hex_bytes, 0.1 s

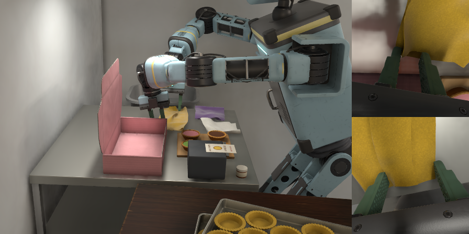R -5 566 1641, -2 100 0, -100 -2 3, 65. L -48 561 1418, 21 97 -11, 98 -21 -4, 26. Base. Camera 580, 1 35 94, 100 -3 0

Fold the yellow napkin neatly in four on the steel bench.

8008018008128007FF5DE800800800800800800C27800800800
